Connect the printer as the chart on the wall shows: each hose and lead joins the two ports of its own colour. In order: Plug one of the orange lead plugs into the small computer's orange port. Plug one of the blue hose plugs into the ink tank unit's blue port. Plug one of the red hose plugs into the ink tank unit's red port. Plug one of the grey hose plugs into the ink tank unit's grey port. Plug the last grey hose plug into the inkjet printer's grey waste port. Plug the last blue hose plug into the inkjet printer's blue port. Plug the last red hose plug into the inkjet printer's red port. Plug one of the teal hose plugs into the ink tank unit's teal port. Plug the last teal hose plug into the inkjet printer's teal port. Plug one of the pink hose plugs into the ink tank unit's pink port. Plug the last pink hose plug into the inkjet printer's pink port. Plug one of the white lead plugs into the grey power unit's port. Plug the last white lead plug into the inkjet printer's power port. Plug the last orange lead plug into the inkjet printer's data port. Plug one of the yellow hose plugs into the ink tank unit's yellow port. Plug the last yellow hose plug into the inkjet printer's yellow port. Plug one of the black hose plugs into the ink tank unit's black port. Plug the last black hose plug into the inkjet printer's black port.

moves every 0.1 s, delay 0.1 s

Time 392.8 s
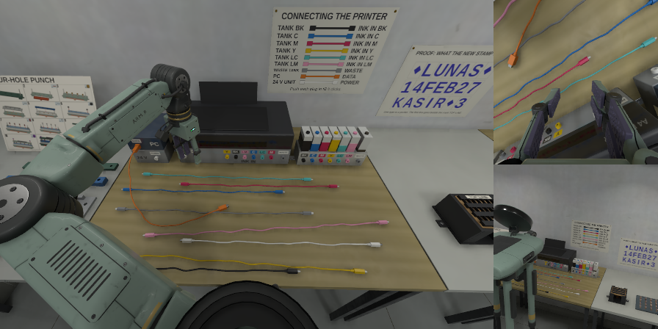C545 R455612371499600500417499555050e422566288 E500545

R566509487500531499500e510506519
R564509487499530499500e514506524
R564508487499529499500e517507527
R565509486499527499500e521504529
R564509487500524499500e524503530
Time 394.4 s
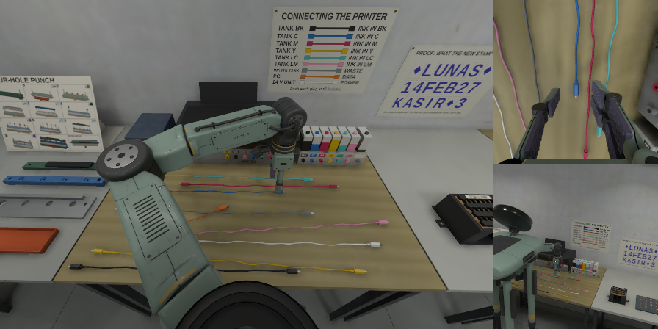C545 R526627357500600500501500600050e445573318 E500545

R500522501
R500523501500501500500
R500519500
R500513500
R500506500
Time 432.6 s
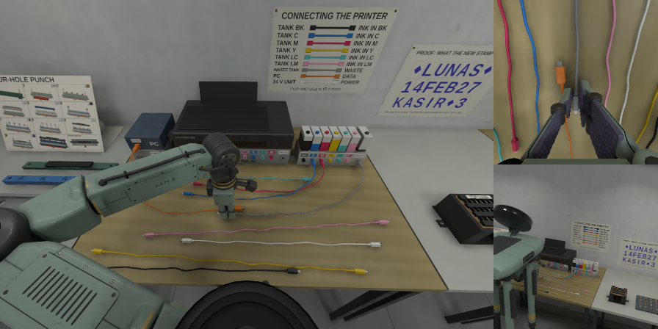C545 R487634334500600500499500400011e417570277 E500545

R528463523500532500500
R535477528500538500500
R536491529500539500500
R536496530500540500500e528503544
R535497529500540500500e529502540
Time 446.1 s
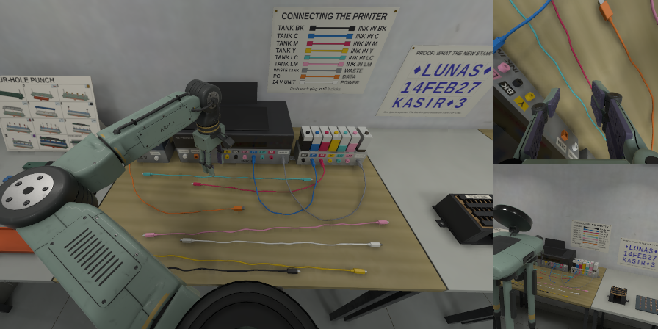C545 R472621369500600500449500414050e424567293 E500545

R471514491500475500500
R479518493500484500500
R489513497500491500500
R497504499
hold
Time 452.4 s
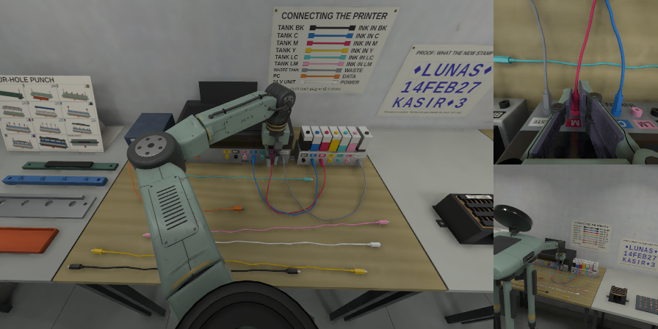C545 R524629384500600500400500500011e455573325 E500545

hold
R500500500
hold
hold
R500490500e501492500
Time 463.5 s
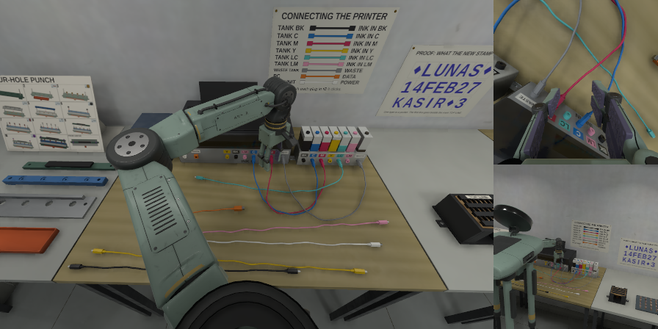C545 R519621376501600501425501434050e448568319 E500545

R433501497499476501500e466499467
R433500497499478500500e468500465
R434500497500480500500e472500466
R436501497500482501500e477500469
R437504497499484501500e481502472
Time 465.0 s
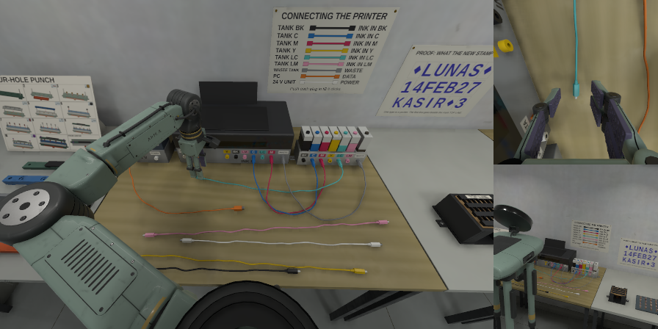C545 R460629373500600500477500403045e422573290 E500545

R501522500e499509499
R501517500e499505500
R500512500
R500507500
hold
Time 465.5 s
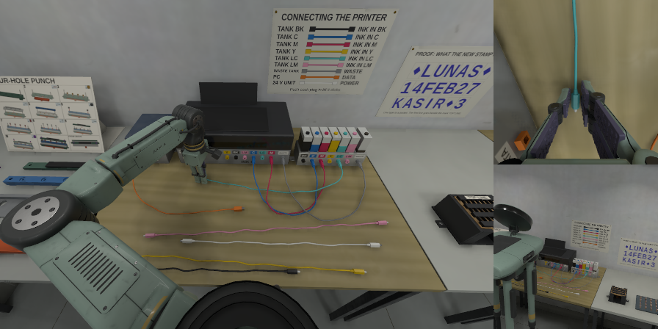C545 R460639372500600500477500403017e422578290 E500545

R500502500500500500491
R500502500500500500491
R500502500500500500491
R500502500500500500494
R500502500500500500494
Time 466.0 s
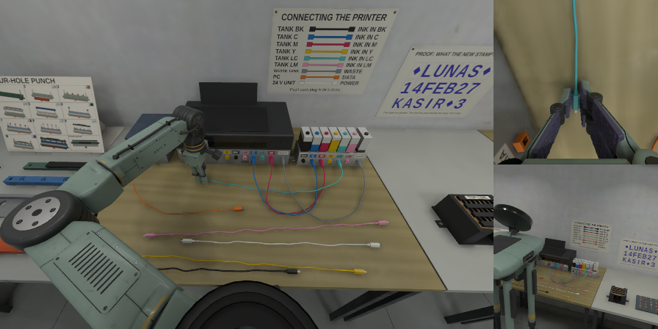C545 R460639372500600500477500403012e422578291 E500545

R500502500500500500494
hold
hold
hold
hold
R502484500500504500500
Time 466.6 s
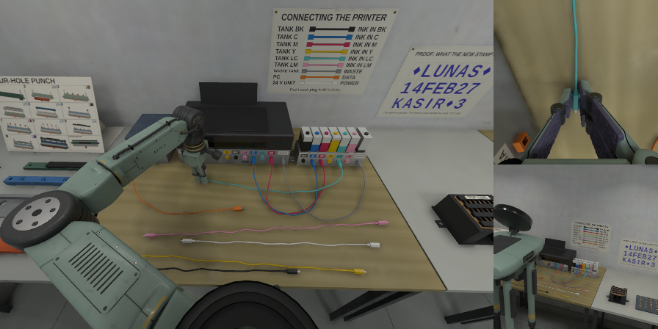C545 R460639372500600500477500403011e422578290 E500545

R506466501500509500500
R521459501500521500500e506479508
R536465501500533500500e511482516
R543477502499539500500e515489522
R546489503499540500500e515496522
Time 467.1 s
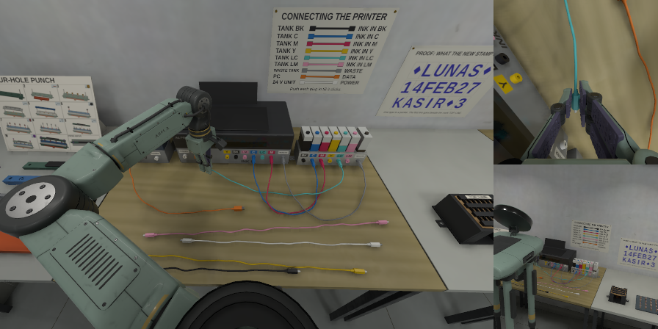C545 R469624373500600501449500414011e424570294 E500545

R546496502500539500500e517501524
R547497502500539500500e518500523
R551497502500540499500e522500526
R555499504500538499500e526502529
R554507508500527500500e530503530
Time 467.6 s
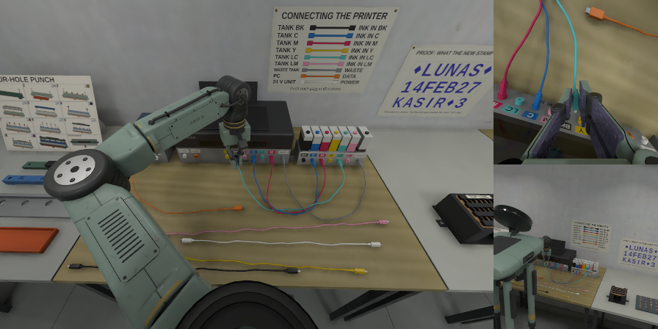C545 R495620374500600500404500474011e435569308 E500545

R550516512500515500500
R532521513500507499500
R513521512501502499500
R501512507
hold
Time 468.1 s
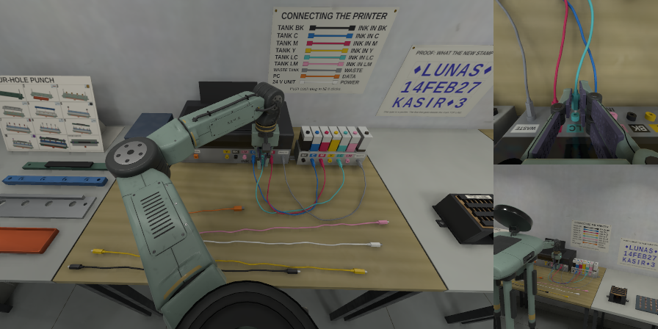C545 R516628380500600499400500502011e448573320 E500545

R499500500
hold
hold
R501500502500499500500
R501500504500498500500
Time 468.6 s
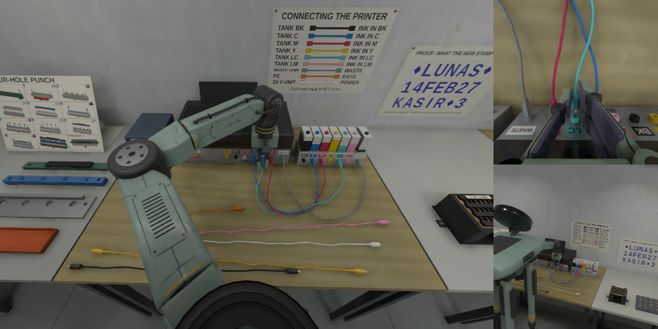C545 R516629380500600500400500501011e448574320 E500545

R501500505
R500500506
R500500506
R500500508
R500500509
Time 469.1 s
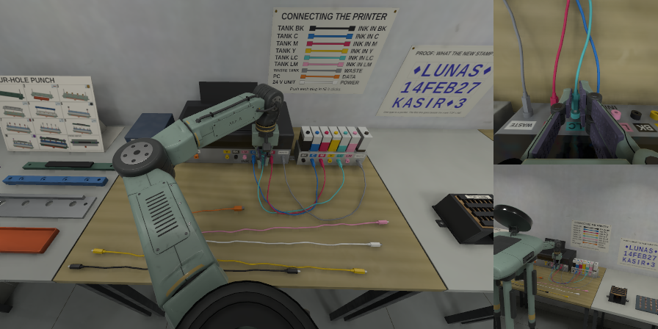C545 R516629383500600499400500500011e450574322 E500545

R500500510
R500500509
hold
R500500502
R500500500e496496497
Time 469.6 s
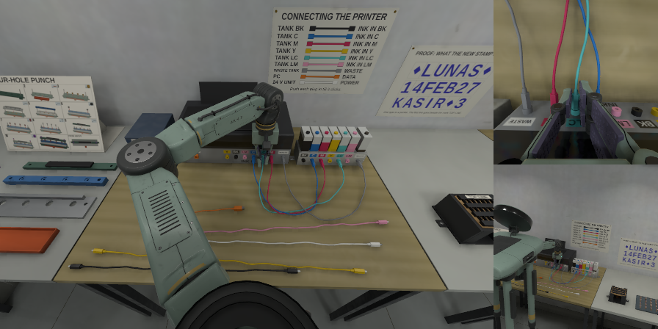C545 R516629384500600499400500500011e451575323 E500545

R500500499
hold
hold
R500500500
R500500501500500500511
hold
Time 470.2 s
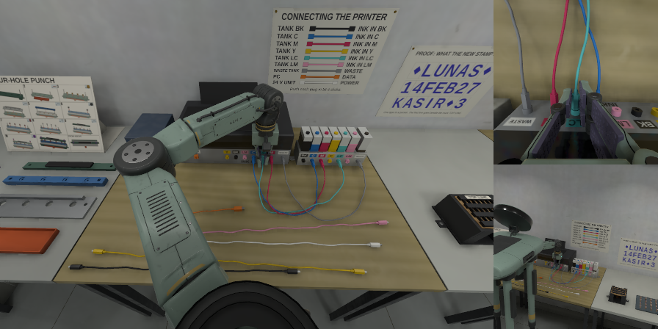C545 R516629384500600500400500500011e450574322 E500545

hold
hold
hold
hold
R500489500
R502479497500500500528
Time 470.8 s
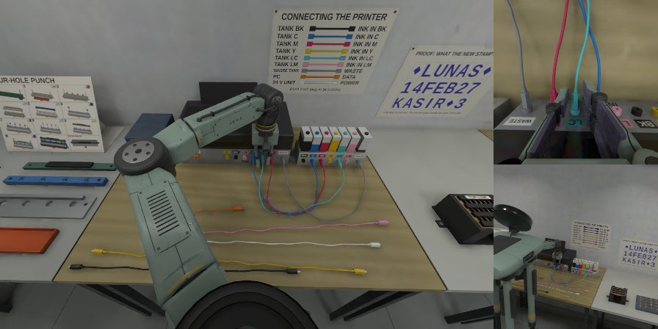C545 R516629384500600500400500500022e450574322 E500545

R514475485500502500500
R528478472500505500500
R543487466500512500500e513490507
R551498465499520501500e521494512
R556502466499526501500e528500516
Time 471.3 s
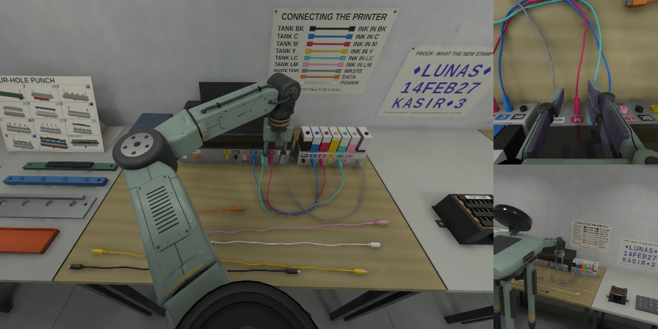C545 R527619374500600501400500509042e453569323 E500545

R558502466500531500500e532501517
R557503466500533499500e536503517
R558503464499536499500e541504517
R556503466499536500500e543503515
R556502466500535500500e547502513
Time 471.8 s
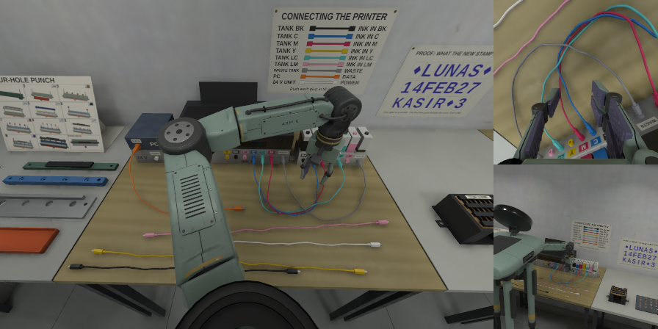C545 R559620355500600500422500563050e472569332 E500545

R556502466500534499500e548501510
R556503467500532499500e550501507
R556504466500529500500e554503505
R553506468500525500500e554503501
R542513474500518499500
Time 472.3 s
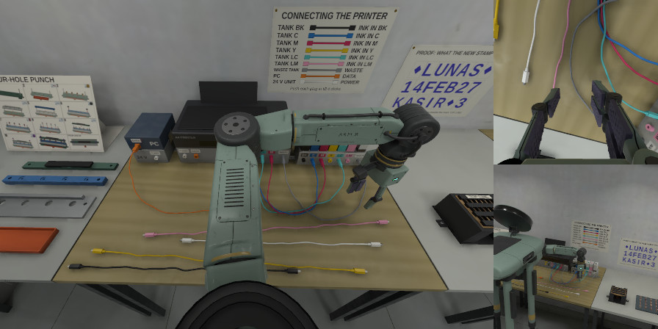C545 R590621336499600500474499597050e500570337 E500545

R528519482500511499500
R514513492500505499500
hold
hold
hold
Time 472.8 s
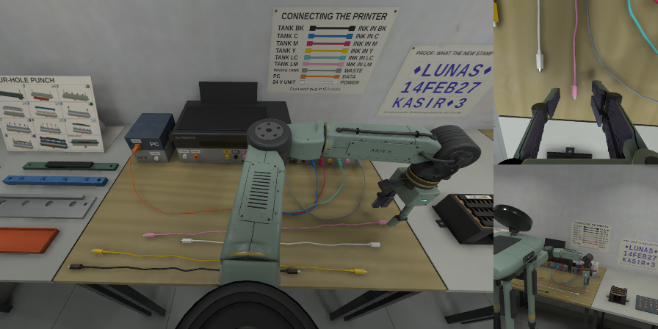C545 R603627328500600501494499600050e514573337 E500545

R501510500499500500467
R501519500
R501523500500501500500
R500521500e499508501
R500517499
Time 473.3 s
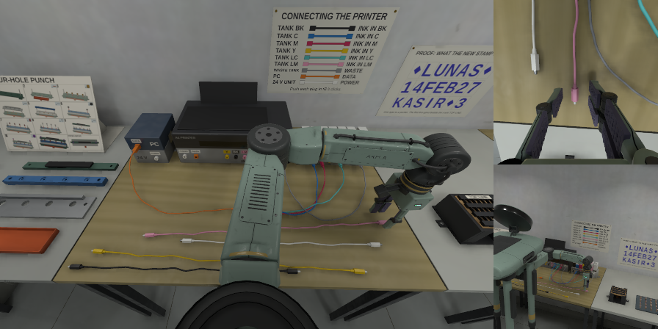C545 R603633328500600500494500600041e514577337 E500545

R500511500
R500506500
R500502500
R500502500500500500491
R500502500500500500491
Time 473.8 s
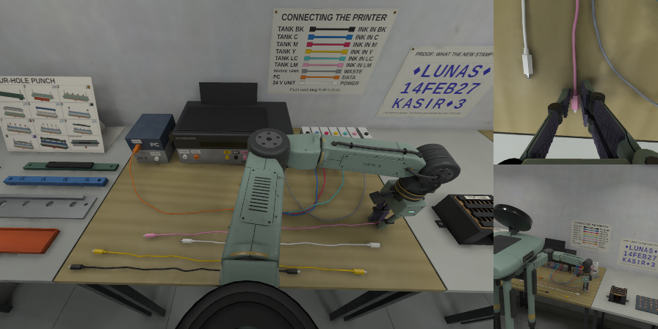C545 R603639328500600500495500600017e514579337 E500545

R500502500500500500492
R500502500500500500487
hold
hold
hold
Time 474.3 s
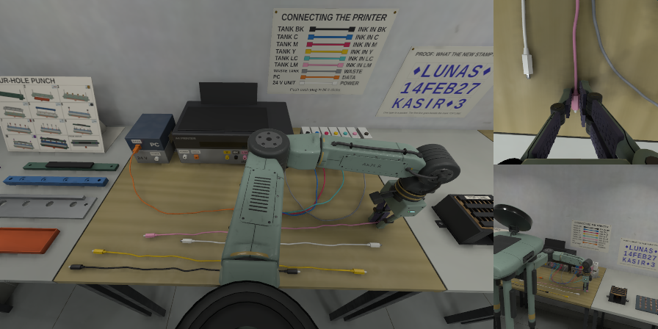C545 R603639328500600500495500600012e514579337 E500545

hold
hold
hold
R500486501500497500500
R500471504500492500500
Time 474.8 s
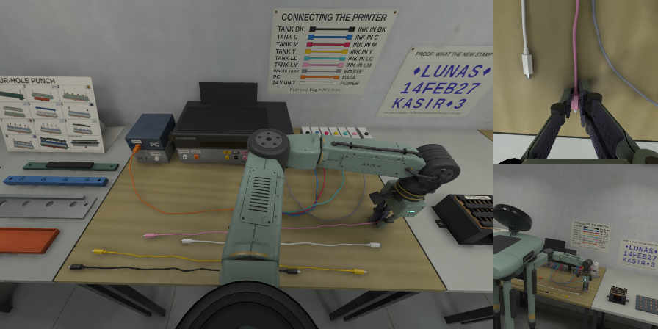C545 R603639328500600500494500600011e513579337 E500545

R498463513500480500500e499478499
R497466523500469500500
R497477530500464500500
R497488532500464500500
R497496532500465500500e498495500
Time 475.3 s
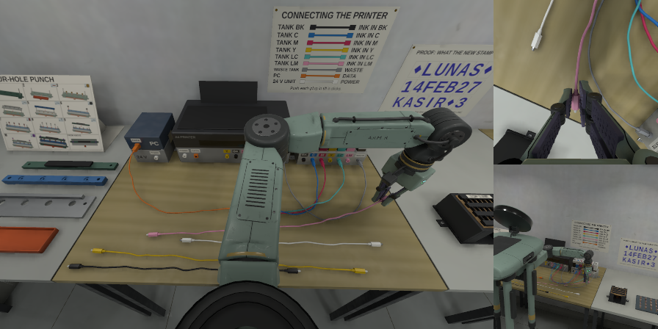C545 R602622339500600500448500585011e512570337 E500545

R497499532500464500500e500495500
R496500532500464500500e501498500
R496501534501465500500e501498500
R496501539501464500500e502498499
R496503541501466500500e506501499
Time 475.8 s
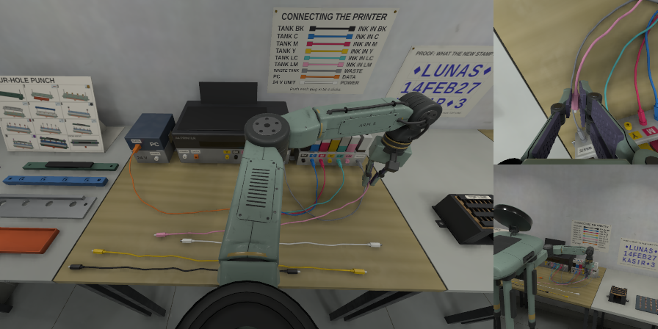C545 R600623357500600500406500533011e512569337 E500545

R496511545501476500500e510506499
R496519546501486500500e513510499
R498523533e511510499
R499521519
R500511507
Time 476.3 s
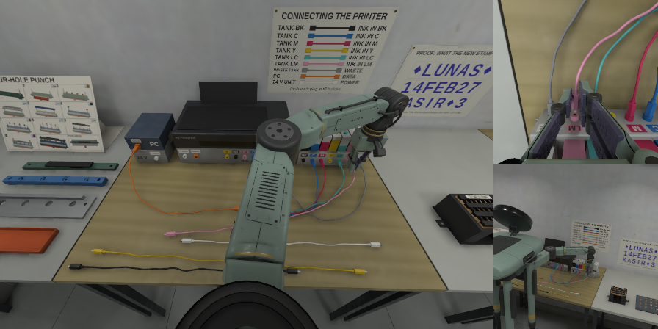C545 R598629377500600499400500501011e518572336 E500545

hold
R500501500500500500500
hold
hold
R502499500500499500500
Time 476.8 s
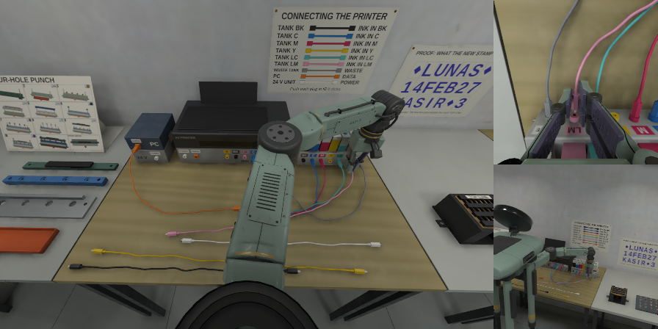C545 R598632379500600500400500501011e519574336 E500545

R502499501500497500500
R502500504
R501500506
R500500506
R500500507
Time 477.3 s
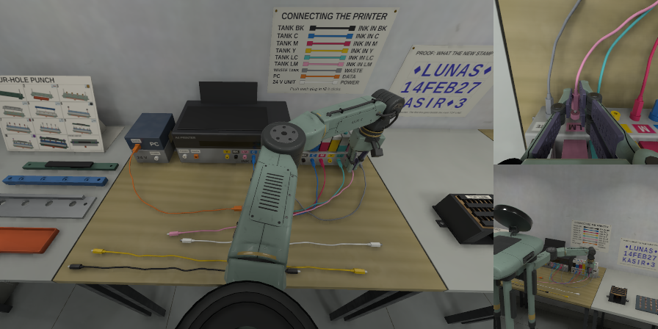C545 R599632381500600500400500499011e521574336 E500545

R500500508
R500500510
R500500509
hold
R500500501
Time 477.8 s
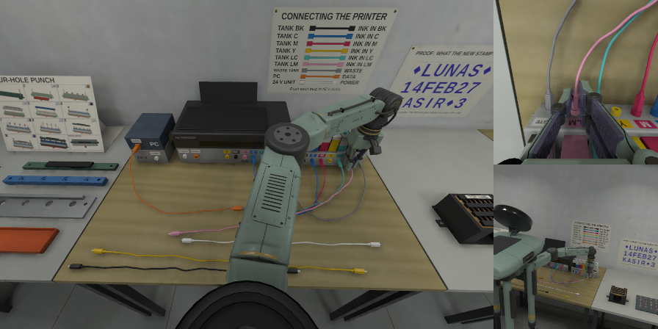C545 R599632383499600499400499499011e523574335 E500545

R500500499
R500500498
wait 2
R500499499
R500499500500500500511
hold
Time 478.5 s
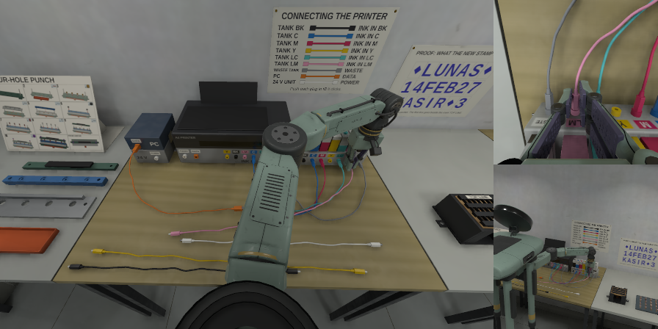C545 R599632382500600500400500499011e521574335 E500545

hold
R500500500
hold
hold
R500490500
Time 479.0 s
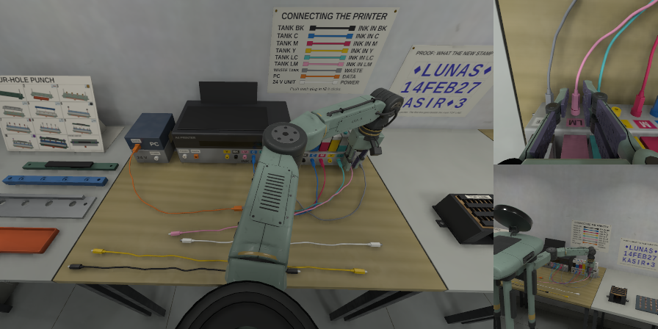C545 R599632382500600500400500499022e522574336 E500545

R497479498499500500528
R485475487500499500500
R469478477500497500500e455484506
R454486474500492500500
R443495474499488500500
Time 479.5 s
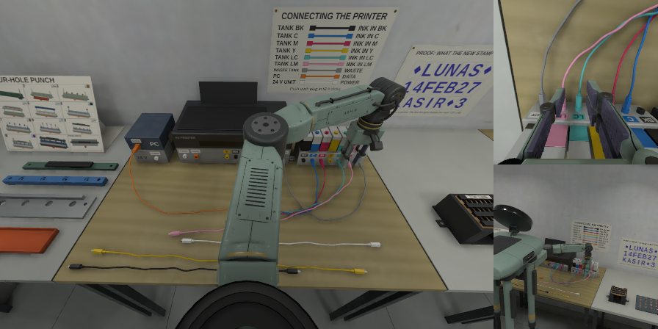C545 R589622376500600501400500495038e511569337 E500545

R439500475499485500500e433499496
R438501475499482500500e435496490
R439500475498480500500e437499485
R438500475498478500500e439499480
R438501475498477501500e441498475
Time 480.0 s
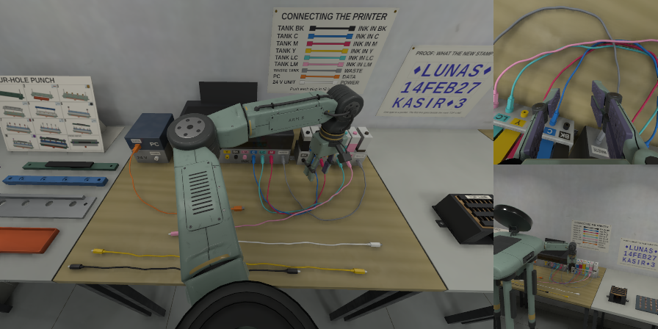C545 R557621362501600501407501464050e474567333 E500545

R437501474499476501500e443497470
R438501475499475500500e445499465
R437501475499474500500e445501459
R437501475498474500500e448501454
R438500475498475501500e453499450
